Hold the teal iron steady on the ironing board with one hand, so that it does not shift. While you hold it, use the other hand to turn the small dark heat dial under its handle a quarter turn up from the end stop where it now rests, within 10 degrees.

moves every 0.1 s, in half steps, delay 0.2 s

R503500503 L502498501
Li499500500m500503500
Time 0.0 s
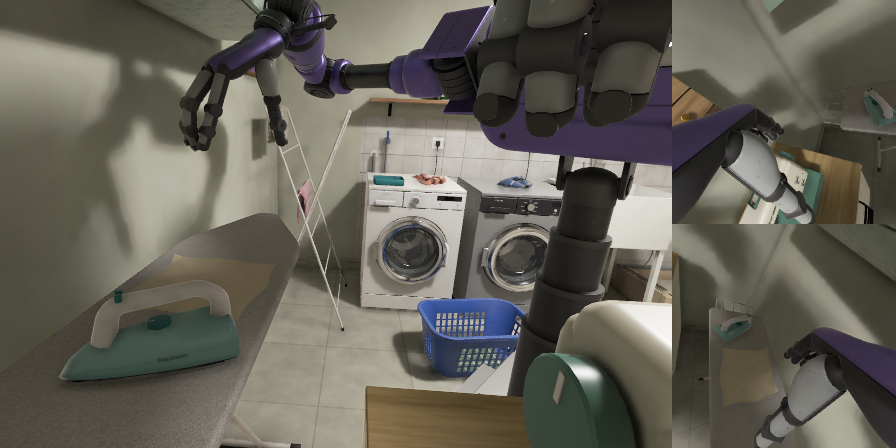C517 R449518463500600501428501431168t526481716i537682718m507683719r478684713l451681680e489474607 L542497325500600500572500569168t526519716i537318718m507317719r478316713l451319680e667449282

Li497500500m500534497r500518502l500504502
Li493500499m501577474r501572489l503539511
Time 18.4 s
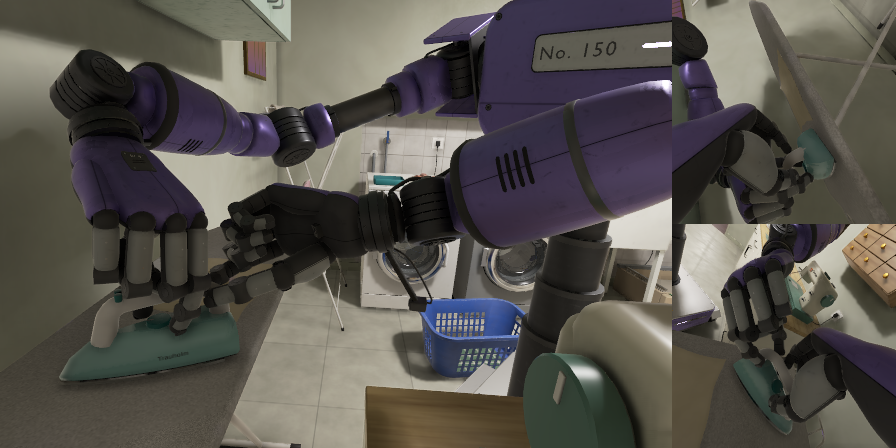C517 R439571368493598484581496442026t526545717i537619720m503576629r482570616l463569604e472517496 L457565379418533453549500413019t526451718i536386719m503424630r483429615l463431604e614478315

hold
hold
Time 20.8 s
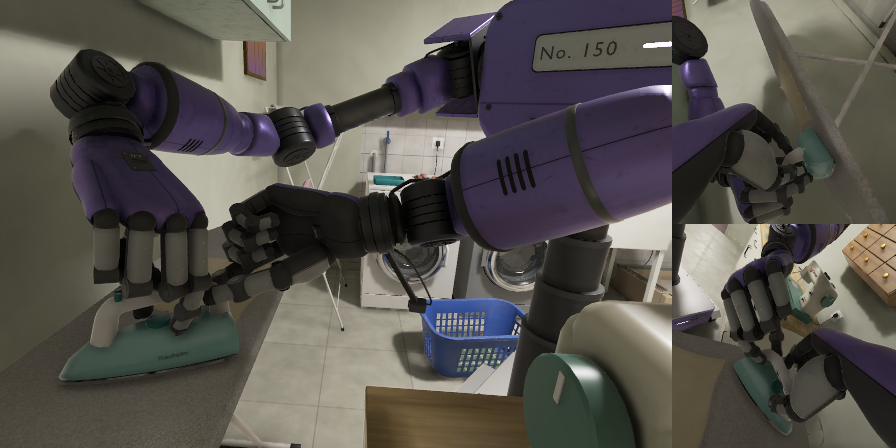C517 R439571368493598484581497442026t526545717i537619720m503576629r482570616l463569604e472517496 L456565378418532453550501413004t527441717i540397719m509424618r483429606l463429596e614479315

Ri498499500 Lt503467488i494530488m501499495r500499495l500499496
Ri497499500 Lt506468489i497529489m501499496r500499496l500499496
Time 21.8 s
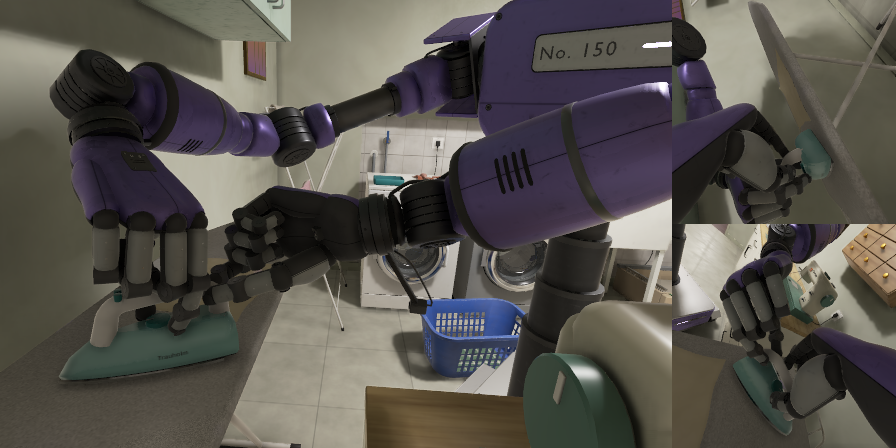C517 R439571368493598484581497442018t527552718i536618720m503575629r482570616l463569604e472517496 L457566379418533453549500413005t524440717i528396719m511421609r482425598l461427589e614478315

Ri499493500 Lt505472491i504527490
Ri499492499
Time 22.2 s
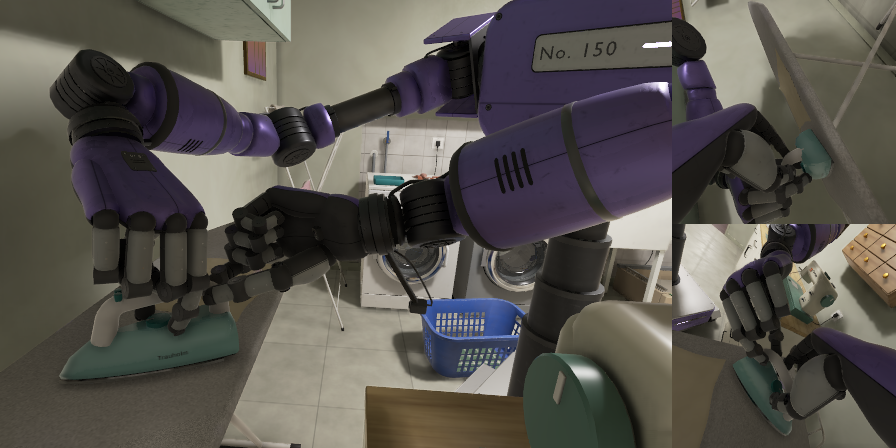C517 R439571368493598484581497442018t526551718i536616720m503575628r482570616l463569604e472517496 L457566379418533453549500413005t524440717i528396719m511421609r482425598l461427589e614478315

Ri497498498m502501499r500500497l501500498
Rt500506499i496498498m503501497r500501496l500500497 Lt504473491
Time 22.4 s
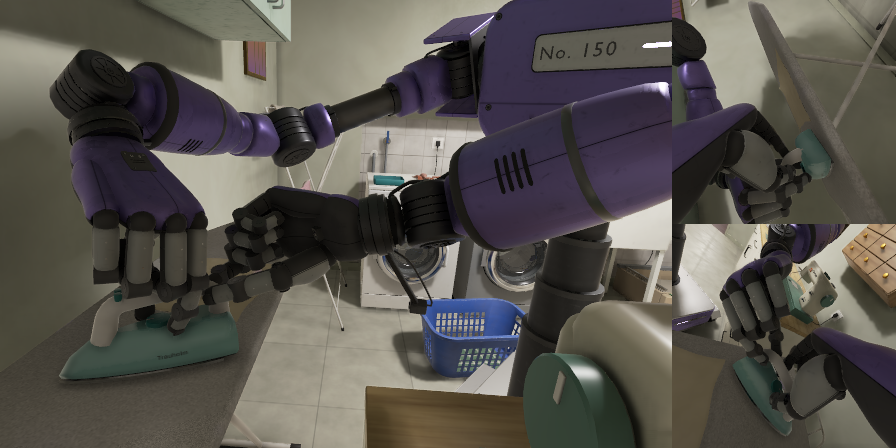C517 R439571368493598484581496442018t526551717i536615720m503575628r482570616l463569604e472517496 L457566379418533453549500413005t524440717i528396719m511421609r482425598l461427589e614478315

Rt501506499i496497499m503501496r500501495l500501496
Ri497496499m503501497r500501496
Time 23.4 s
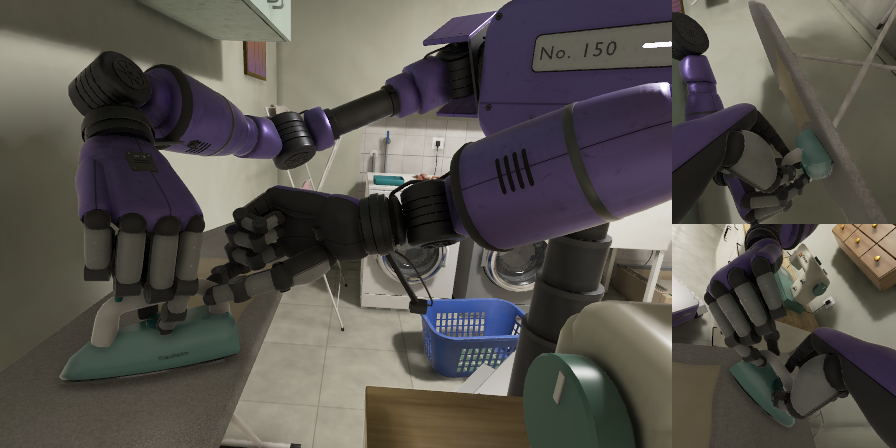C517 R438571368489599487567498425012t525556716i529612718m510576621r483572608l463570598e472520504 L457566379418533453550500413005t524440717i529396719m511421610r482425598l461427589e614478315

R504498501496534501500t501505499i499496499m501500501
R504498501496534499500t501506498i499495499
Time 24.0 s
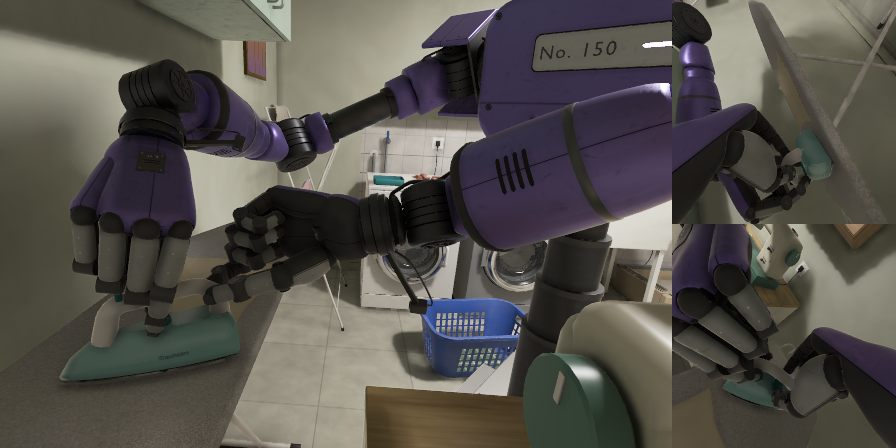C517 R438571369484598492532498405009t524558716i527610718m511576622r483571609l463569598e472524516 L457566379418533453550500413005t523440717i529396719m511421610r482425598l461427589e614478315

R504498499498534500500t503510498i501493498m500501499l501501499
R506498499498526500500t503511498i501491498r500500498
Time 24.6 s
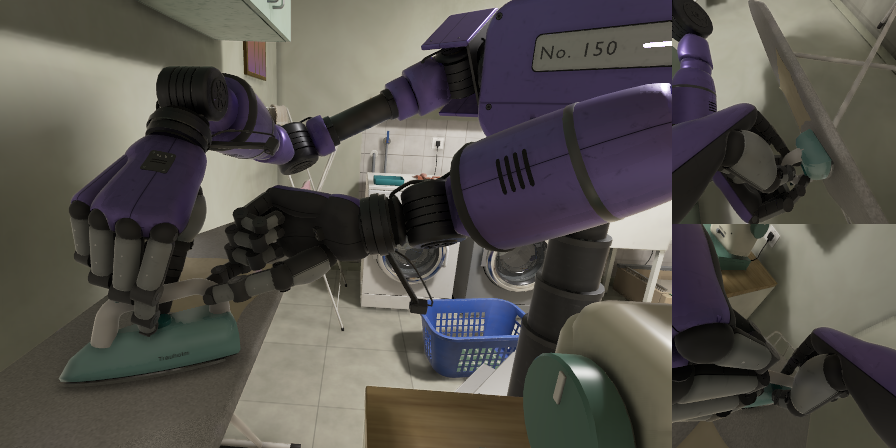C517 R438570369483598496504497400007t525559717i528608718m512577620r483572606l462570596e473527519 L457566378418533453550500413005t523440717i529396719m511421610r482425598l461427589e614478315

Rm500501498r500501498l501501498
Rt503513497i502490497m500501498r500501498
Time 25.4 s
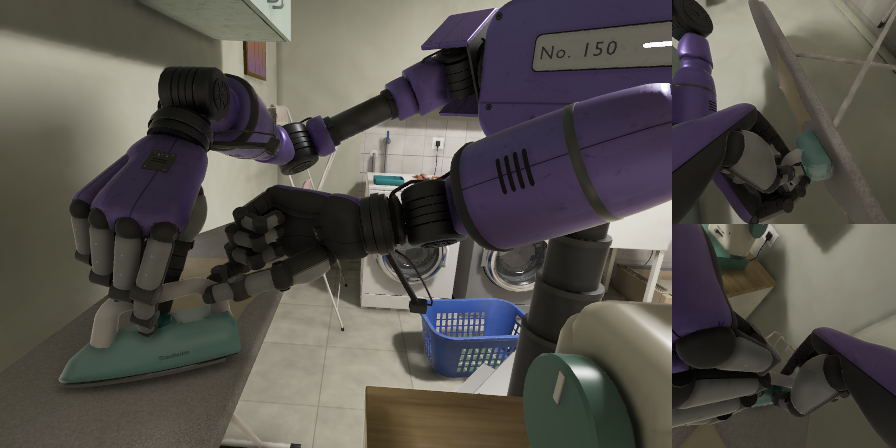C517 R438570368483598496504496400011t524556717i527611718m512577618r483572605l462571596e473527519 L457566378418533453550501413005t522440717i530396719m511421610r482425598l461427589e614478315

Rt501497500i500503500
hold
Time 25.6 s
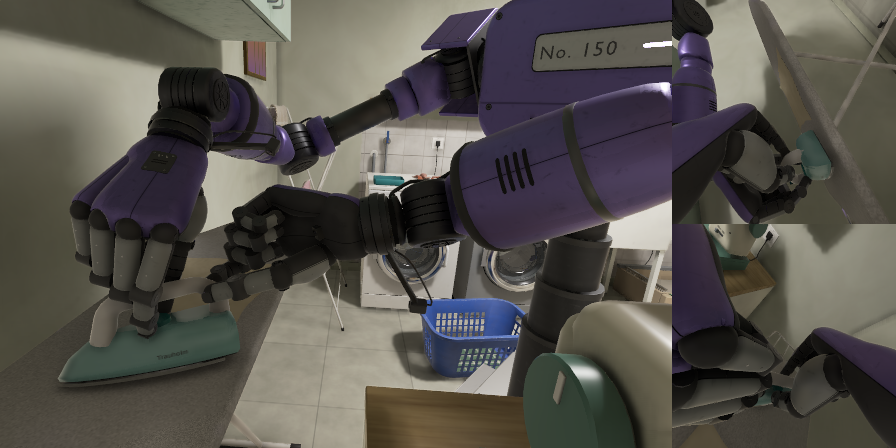C517 R438571368483598496504496400014t525554717i528613718m512577618r483572605l462571596e473527519 L457565378418533453550501413005t521440716i529397719m511421610r482425598l461427589e614478315

R502498501500496502500t500499500
R502498501500488502500t500501500
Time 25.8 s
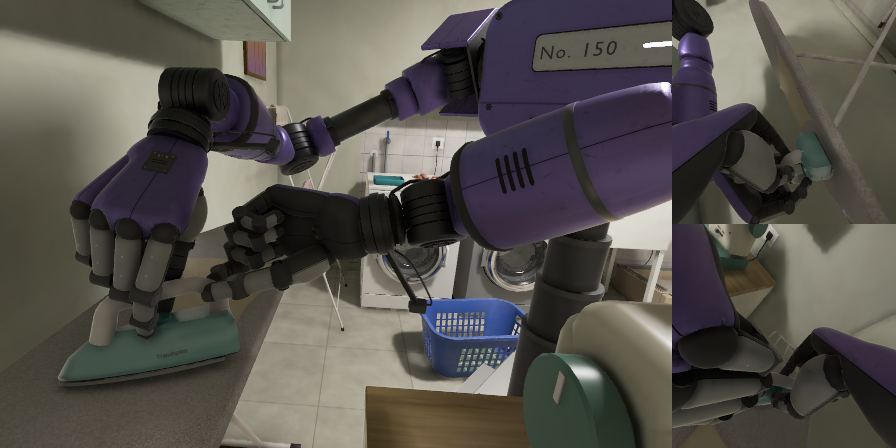C517 R439570368483598496504496400016t525553717i527614718m512577618r483572605l462571596e473527519 L457565378418533453550501413005t520440716i529397719m511421610r482425598l461427589e614478315

R500498502500478500500
R501498504500470498500
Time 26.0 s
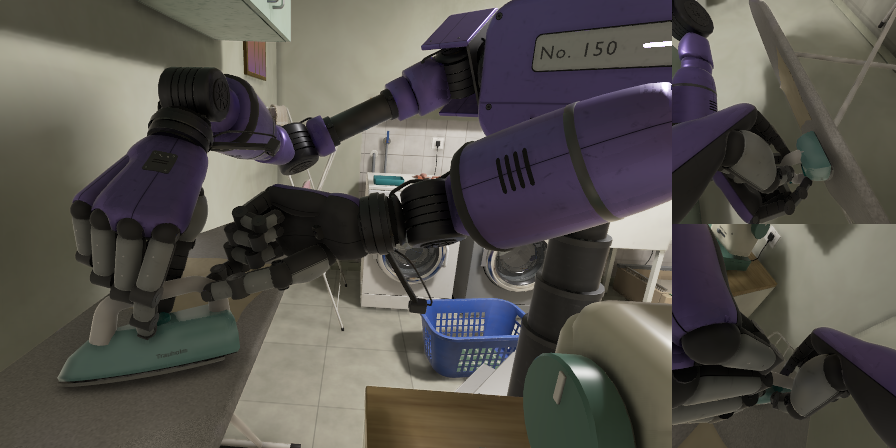C517 R439570368482598495508497400016t525553717i527614718m512577618r483572605l462571596e473527519 L457565378418533453550501413004t520440716i529397719m511421610r482425598l461427589e614478315

R501498504500466498500
R501496504500466500500
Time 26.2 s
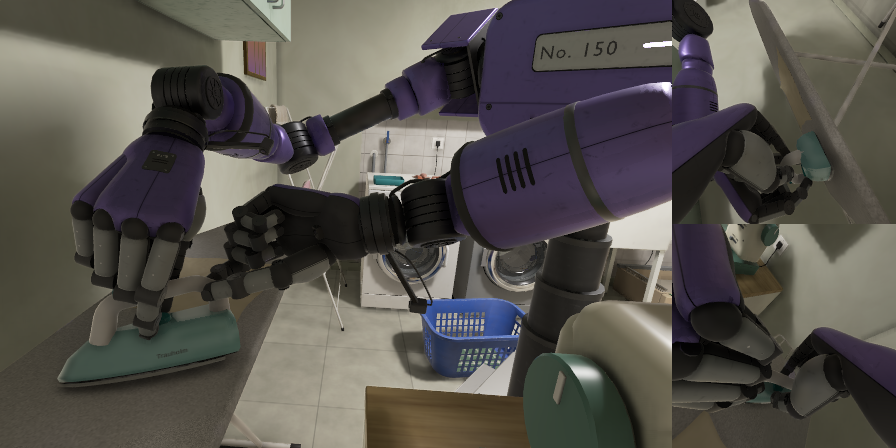C517 R439570368483598493520497402016t525553717i527615719m512577618r483572605l462571596e472526518 L457565378418533453550501413004t519440716i529397719m511421610r482425598l461427589e614478315

R500496502502466500500i500499500
R500498502501466498500i500498500
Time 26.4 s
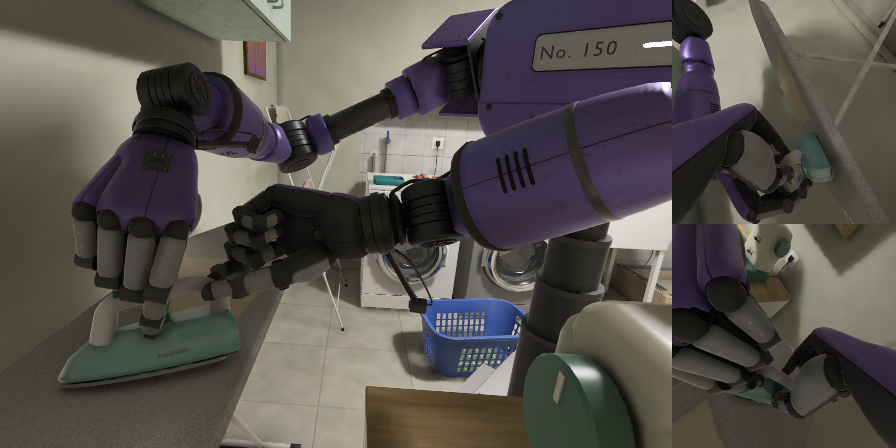C517 R439570368484598491533496406016t525553717i527615719m512576618r483572605l462571596e472525517 L457565378418533453550501413004t519440716i529397719m511421610r482425598l461427589e614478315

R500500502501466498500
R499500504502466500500 Lt503474491i503528489
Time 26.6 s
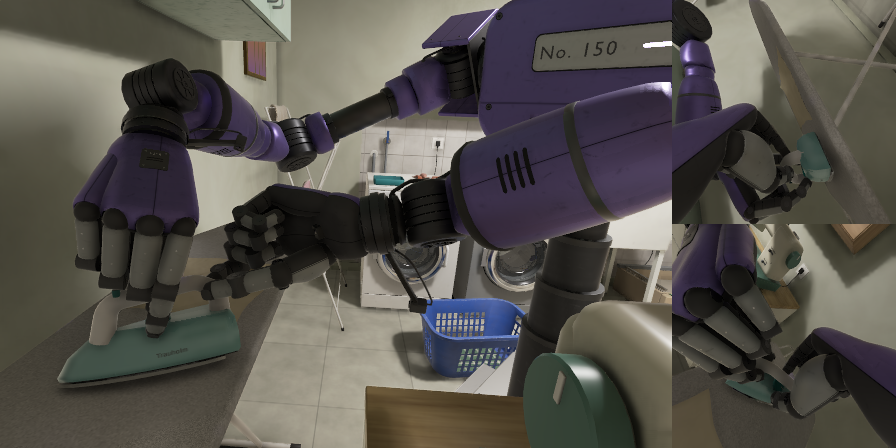C517 R439570368485598488545496411016t525554717i527615719m512576618r483572605l462571596e472523514 L457565378418532453550501413004t519440716i529397719m511421610r482425598l461427589e614478315

R499500504502466500500
R500502502502466500500i500497499
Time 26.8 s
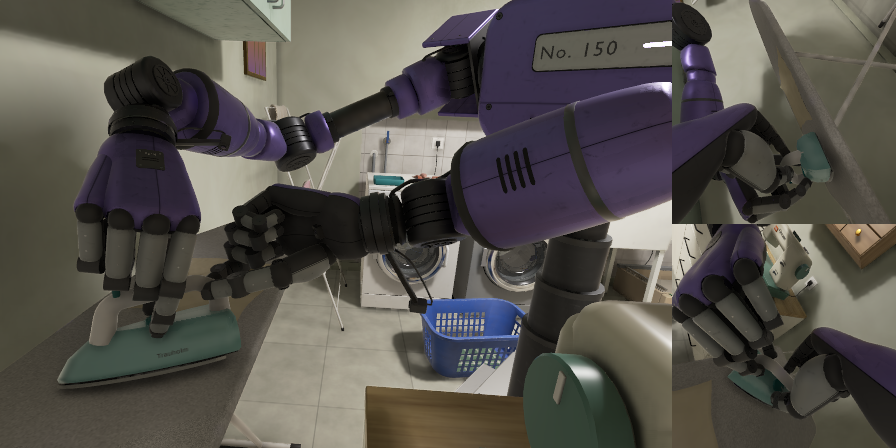C517 R439570368487598486557496418016t525554717i527615719m512576618r483572605l462571596e472522510 L457565378418532453550501413004t518440716i529397719m511421610r482425598l461427589e614478315

R500502502502466501500 Lt503473491i505529488
R500500502504468501500e502464419 Li505530488
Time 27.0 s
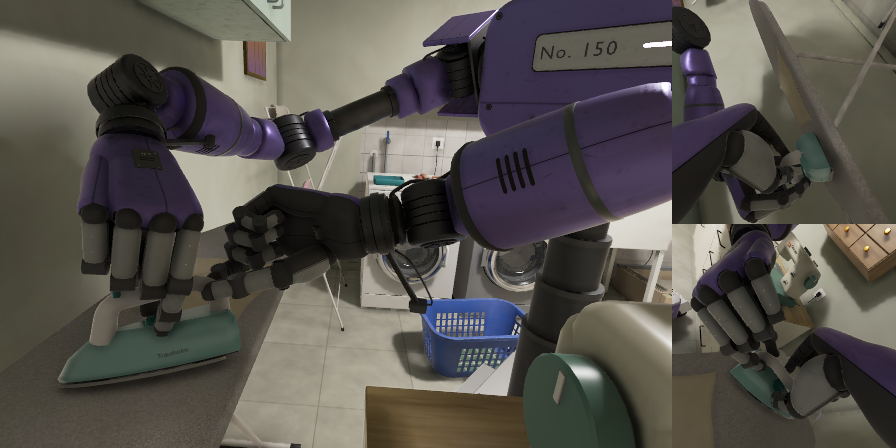C517 R439570368490598484570495429015t525554717i527614718m512576618r483572605l462571596e472521506 L457566379418533453550501413005t519440716i528397718m511421610r482425598l461427589e614478315

R500500502504476501500 Lt503472491
R500498500502484501500 Lt503471490i506531488
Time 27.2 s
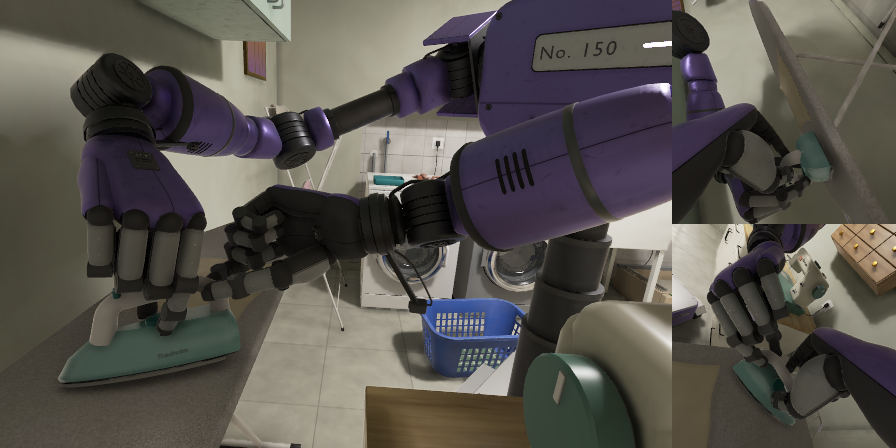C517 R439570368491598483577496436015t525553717i527614718m512576618r483572605l462571596e472518501 L457566379418533453550501413005t519440716i528397718m512421610r482425598l461427589e614478315

Ri501498500
hold
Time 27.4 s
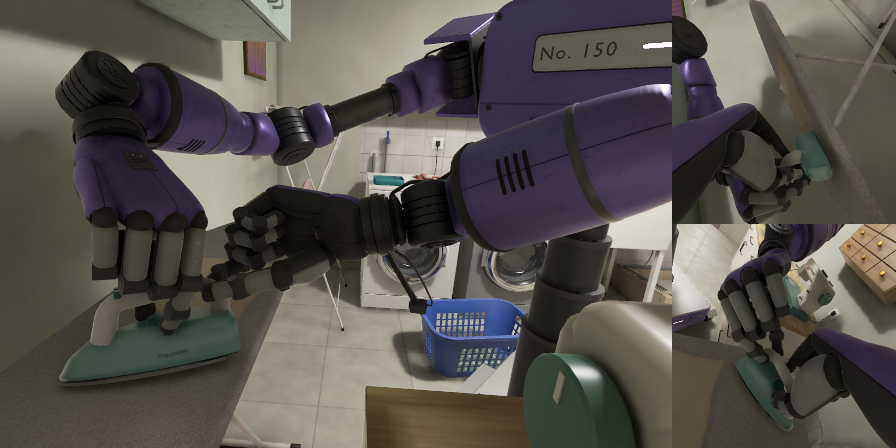C517 R439570368492598483581496441015t525553717i527614718m512576618r483572605l462571596e472516498 L457566379418533453550501413005t519440716i528397718m512421610r482425598l461427589e614478315

R502500501502500500500
Li504529488
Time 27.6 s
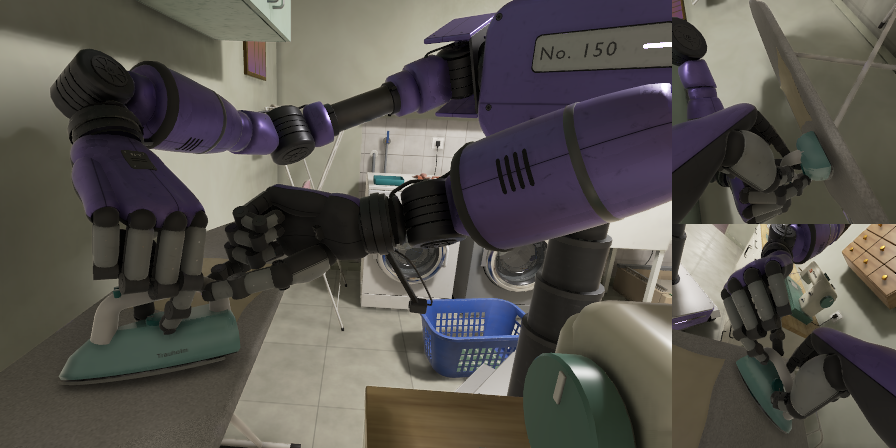C517 R439570368492598483581496442015t525553717i527614718m512576618r483572605l462571596e472516497 L457565379418533453550501413005t520440716i530397718m511421610r482425598l461427589e614478315

hold
hold
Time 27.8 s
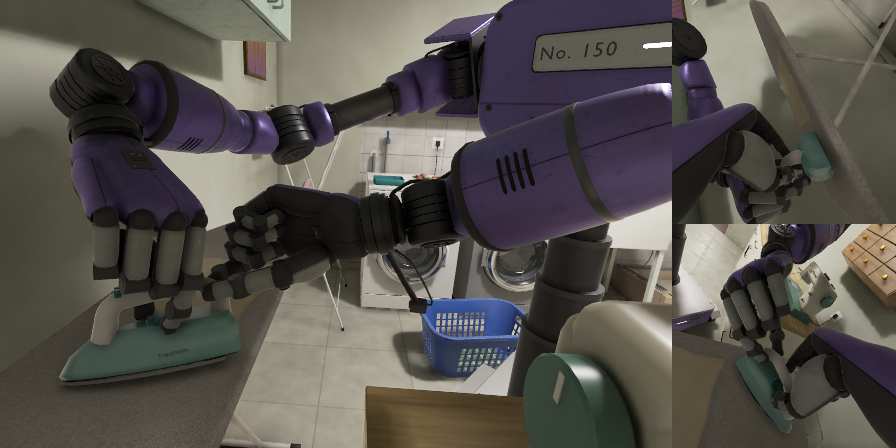C517 R439570368493598483582496442015t525553717i527614718m512576618r483572605l462571596e472516497 L457565379418533453550501413005t520440716i530397718m511421610r482425598l461427589e614478315

R502500501 L501502504
R502500500
R502500500 Lt502470490i503530488
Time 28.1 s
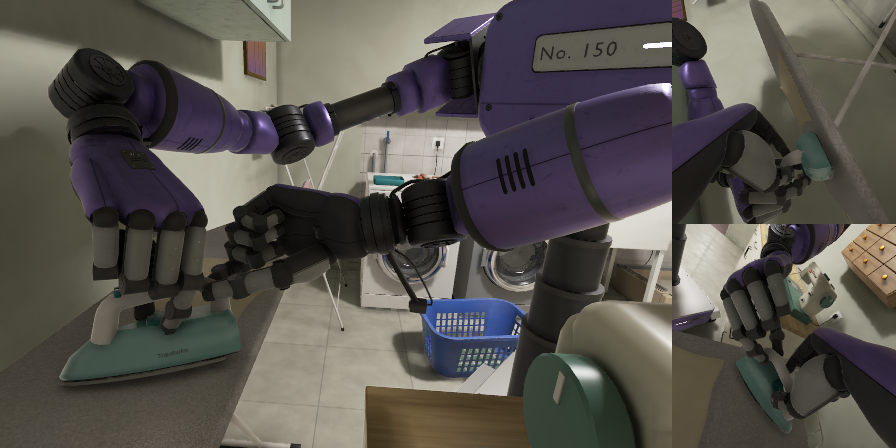C517 R439570368493598483581496442015t525553717i527614718m512576618r483572605l462571596e472516496 L457565379418532453550501413005t520440716i530397718m511421610r482425598l461427589e614478315

hold
hold
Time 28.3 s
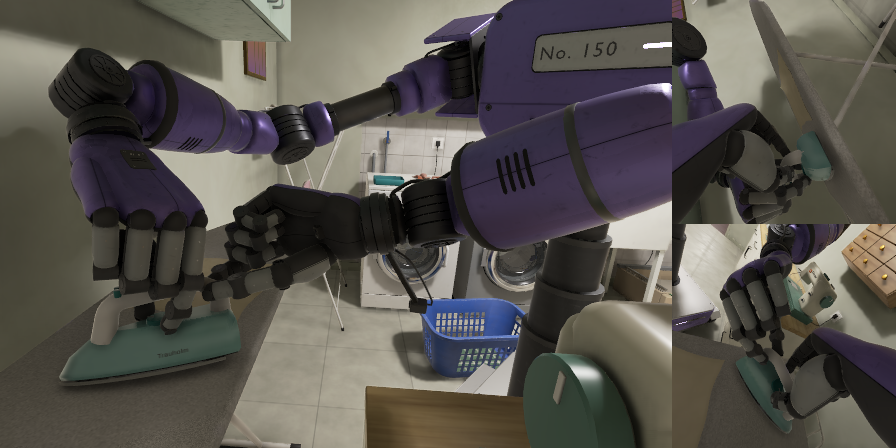C517 R439570368493598483581496442015t525553717i527613718m512576618r483572605l462571596e472516496 L457565378418532453550501413005t520440716i530397718m511421610r482425598l461427589e614478315

hold
R502500501t501501500i499501501m499500512r500499510l501498509
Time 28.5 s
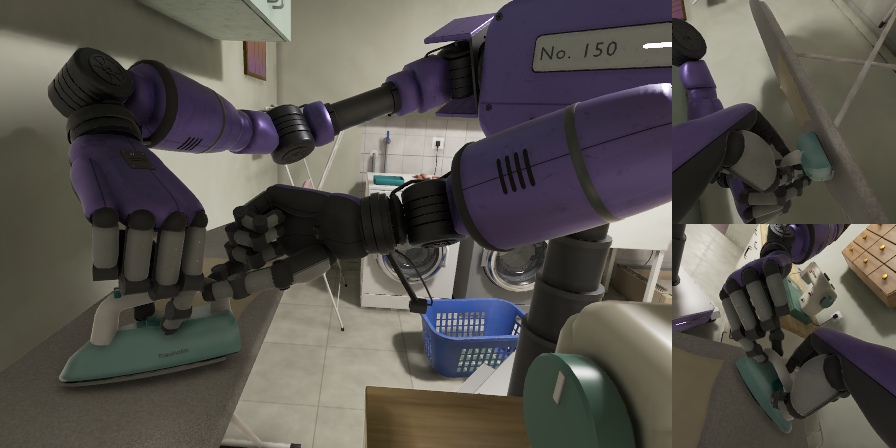C517 R439570368493598484581496442015t525553717i527613718m512576618r483572605l462571596e472516496 L457565378418533453550501413005t520440716i529397718m511421610r482425598l461427589e614478315

Rt502515496i501488497m499500508r500499507l502498506 Lt502471490
Rt504528492i503475493m499501501r500501500l501500500
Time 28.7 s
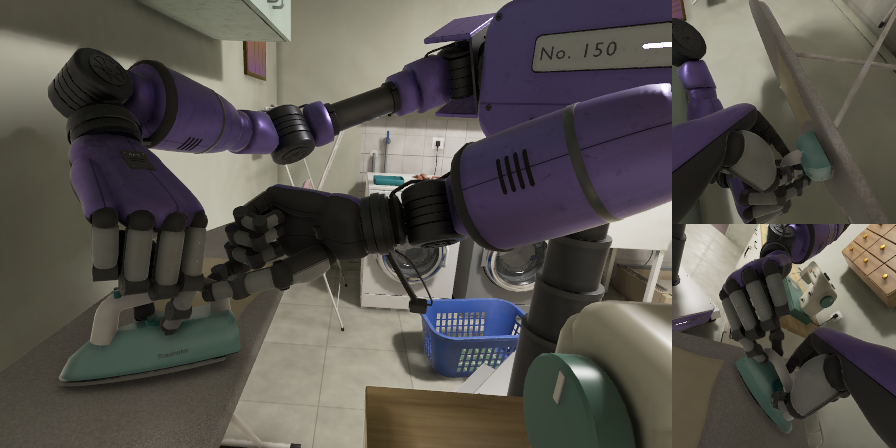C517 R439570367493598484581496442015t525553717i527613719m512576621r483571608l462570598e472516496 L457565378418533453550501413005t520440716i529397718m511421610r482425598l461427589e614478315

Rt505534488i505468489m500500494r500500495l501501496
Rt504531489i505472490m500500494r500500495l501501496
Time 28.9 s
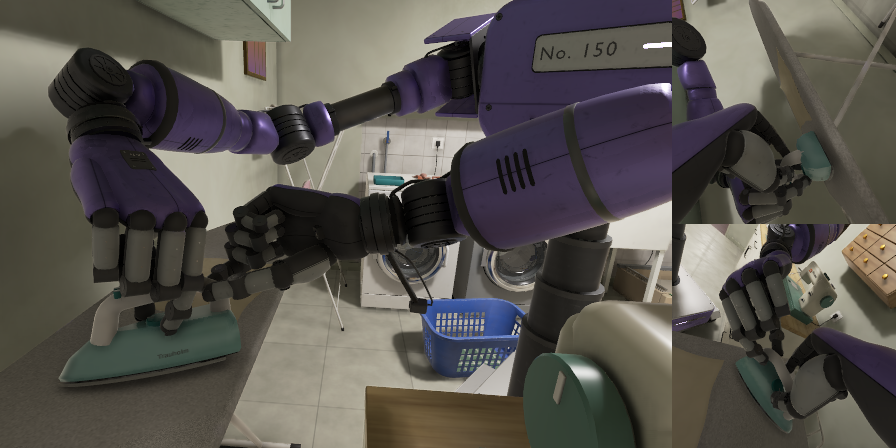C517 R439570367493598484581496442012t525556717i527612718m511576626r483571613l463569602e472516496 L457565378418533453550501413005t520440716i529397718m511421610r482425598l461427589e614478315

Rt504530490i504474491m500500495r500501495l501501496
Rt504520493i502485495m500500495r500501495l501501496
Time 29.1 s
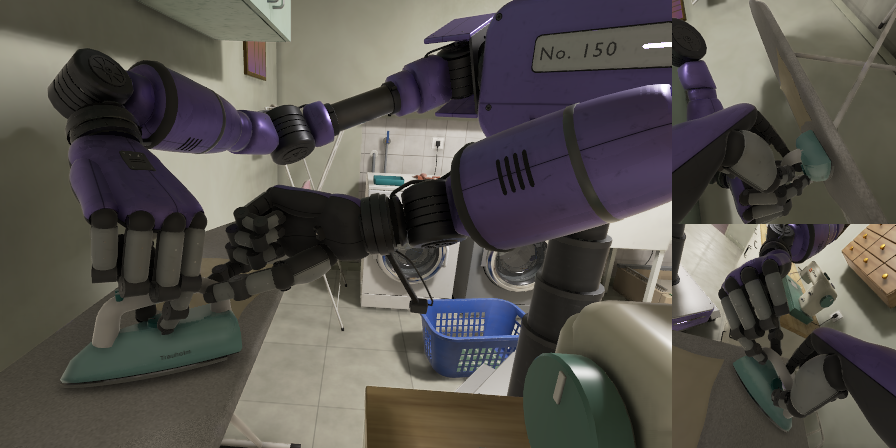C517 R439570367493598483581496442000t525567713i529599715m511576620r483571608l463570598e472515496 L457566379418533453550501413005t523440717i529396719m511421610r482425598l461427589e614478315

R504504501502504501500t504522493i502484495m500500495r500501495l501501496
R506504501502510501500t504524492i503482494m500500495r499501495l500501496 Lt497471490i504531488
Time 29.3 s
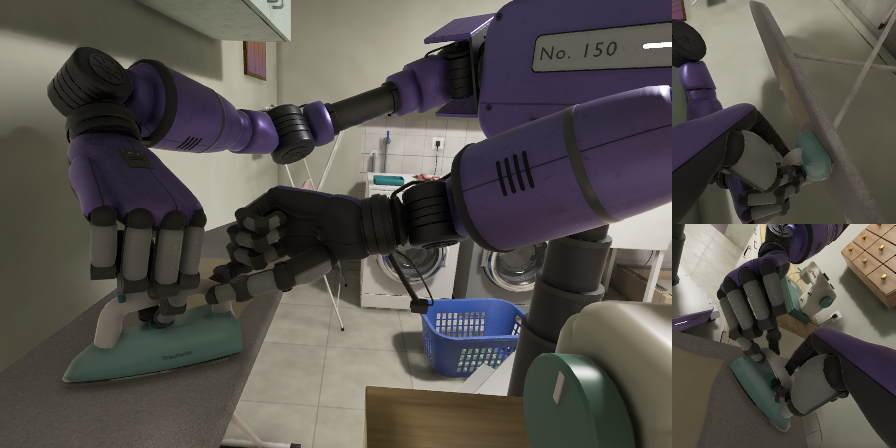C517 R439570368493598483581496442000t525567714i529599715m511576618r483571605l463570596e472516496 L457566379418533453550501413005t523440717i529397719m511421610r482425598l461427589e614479315

R508504500503520503500t504523493i503483495m500501495l500501496
R508506500501528504500t504520494i502486496r499502497l500501497
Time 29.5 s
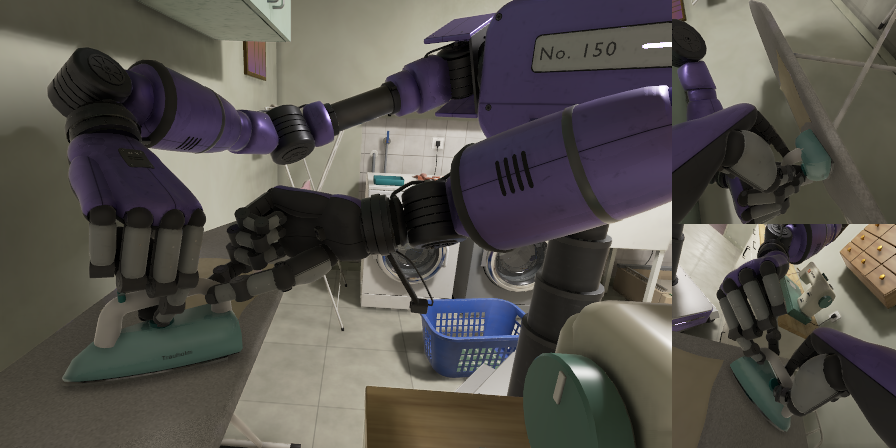C517 R438569368493598483580495440000t526567714i529598715m511576615r483572603l463571593e472516497 L457566379418533453550501413005t523440717i529397719m511421610r482425598l461427589e614478315

R508506498501532504500t504514496i501492497m500502497r500502498l500502498
R508508498500534502500t503508498i500499499m500502498r500502498
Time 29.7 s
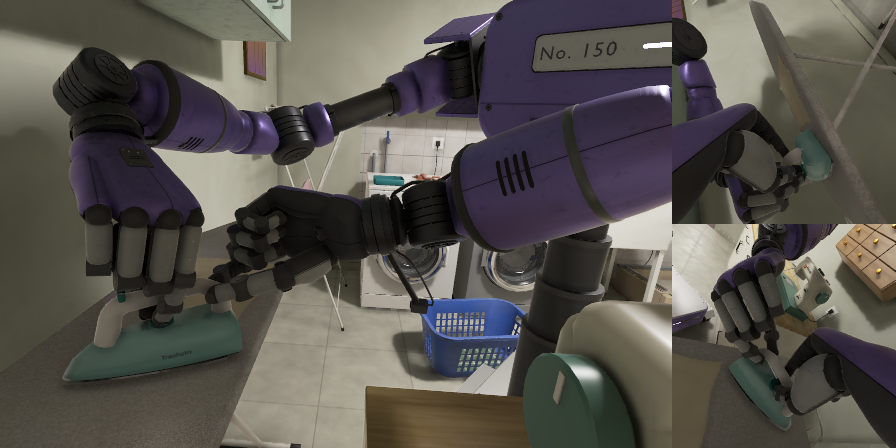C517 R438569368492598485574496433000t525567715i529597716m512577612r483572600l462572591e471518502 L457566379418533453550501413005t522440717i528397719m511421610r482425598l461427589e614478315

R508508498500534502500t502503499i499504501r499502498l500501499
R508506500499532502500t503500500i499508502 Lt497472491
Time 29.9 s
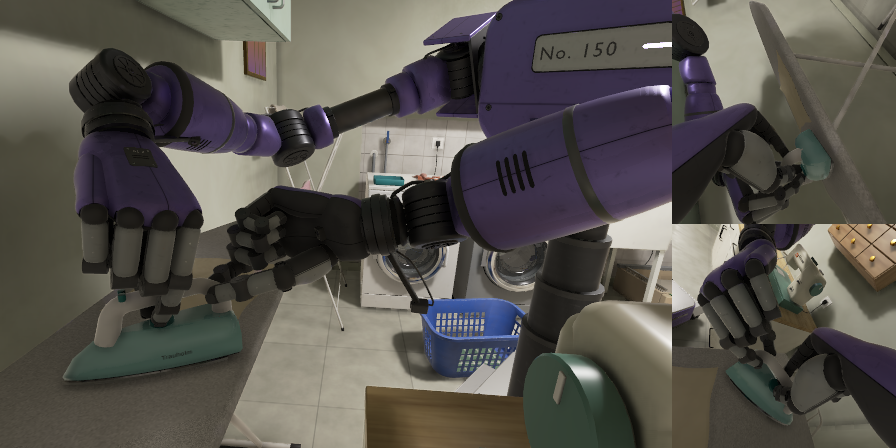C517 R438569368489599486565497424000t525567715i529597716m512578610r483574599l462573590e471520506 L457566379418533453550501413005t522440717i528397719m511421610r482425598l461427589e614479315

R508506500498532500500t503499501i498508503
R506506501498532500500t502498502m500499501r500501501l501499501
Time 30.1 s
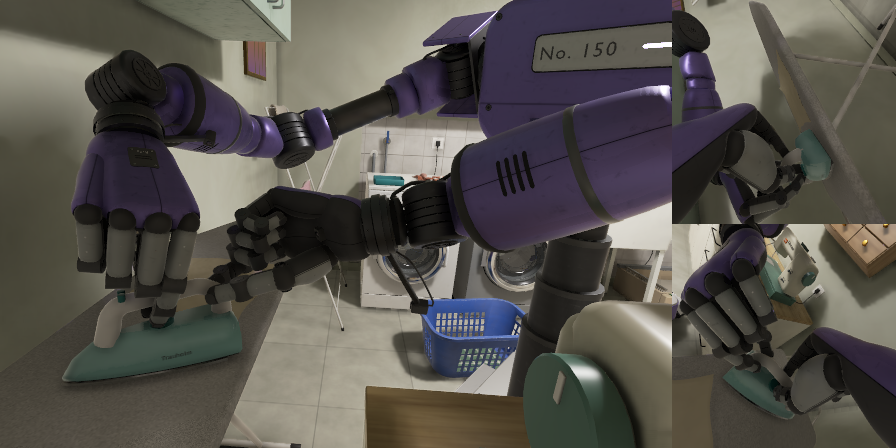C517 R439569368487598489552497415000t525567715i529598716m512579610r482575598l461574589e471521510 L458566379418533453550501413005t522441717i528397719m511421610r482425598l461427589e614478315

R506506499498532500500i499502501m500499503r500500502l502499502e504512509
R506508499498532500500t502498501m500499504r500499503l502498503 Lt498473491i505528489
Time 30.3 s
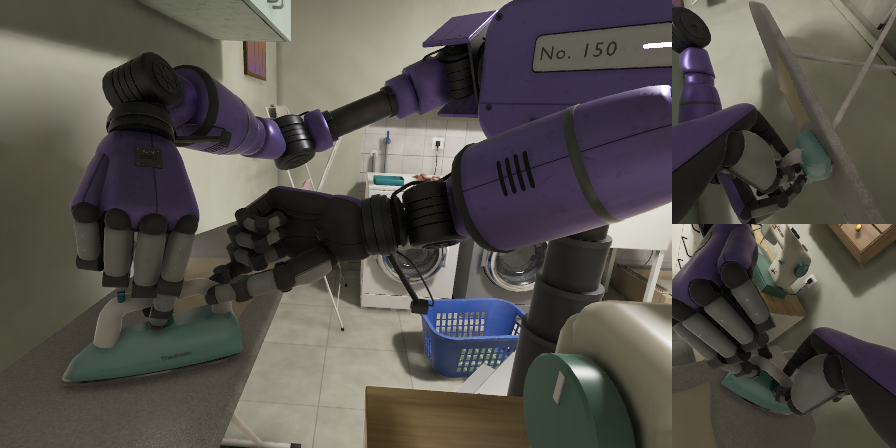C517 R439569368486598490544497410000t525566715i528604718m512579610r482575598l461574589e471522513 L458566379418533453550501413005t521441717i528397718m511421609r482425598l461427589e614478315

R504508499498534500500t503490502i500502501m499498519r500495517l502495514
R504508499498534499500t503488502 Lt497474491i504526490
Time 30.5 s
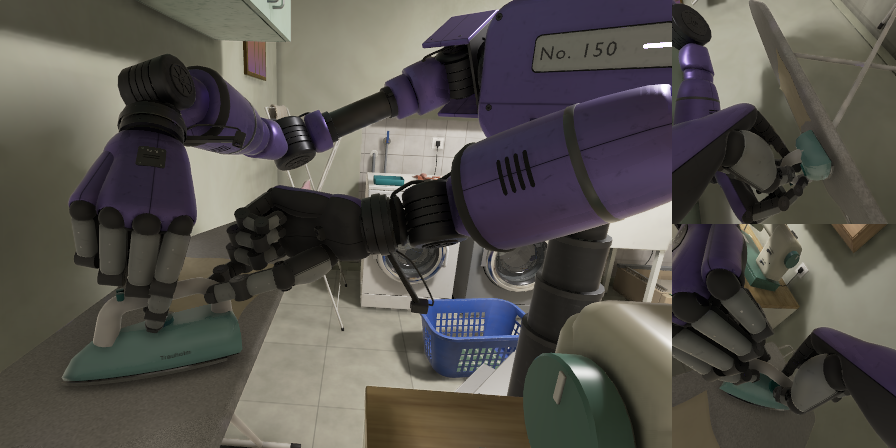C517 R439569368484598492533498405000t524566716i527606718m512578611r482575599l462573590e471523516 L457566379418533453550501413005t520441717i528398718m511421609r482425598l461427589e614478315

R504508501498532500500t504487503r500498512
R503510503498532500500t505488502
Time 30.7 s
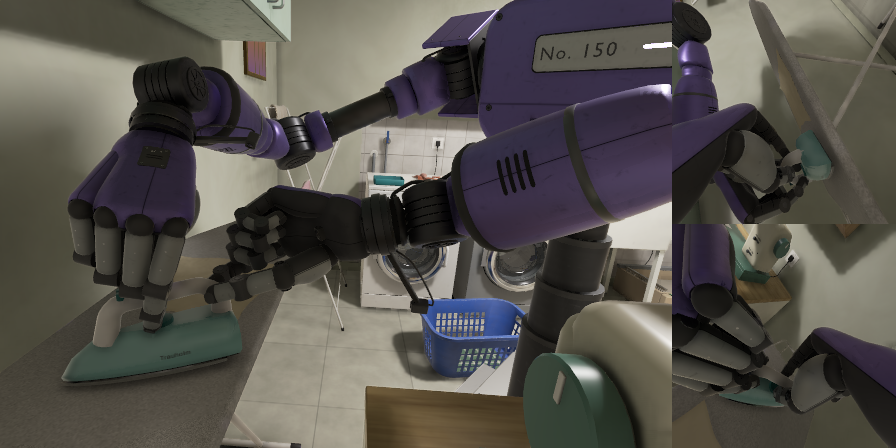C517 R439569367483598494520497402001t523564716i527607719m511576622r483571609l463569598e471524518 L457566379418533453550501413005t520441717i529398718m511421609r482425598l461427589e614478315

R505510503498524500500t506489503m500500501
R505510503500516500500t506489503
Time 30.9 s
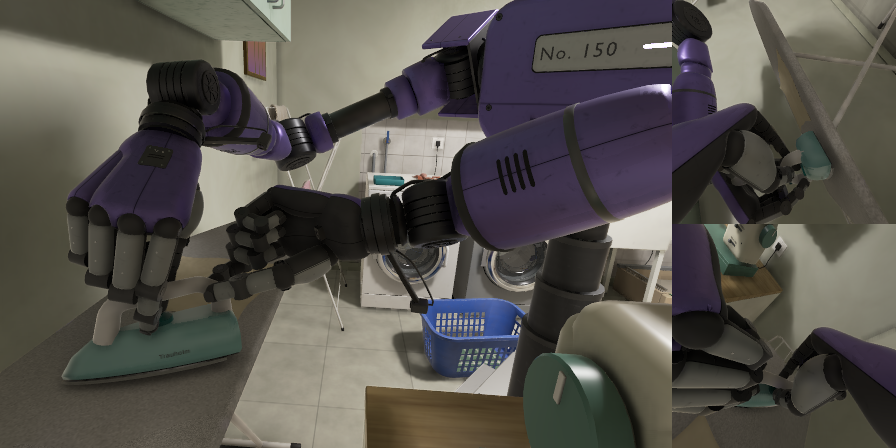C517 R439569367483598496508497400005t523560716i527608720m511576629r482570615l463568604e472525519 L457566379418533453550501413005t519441717i528398718m511421609r482425598l461427589e614478315

hold
R503512503500502500500t506491502
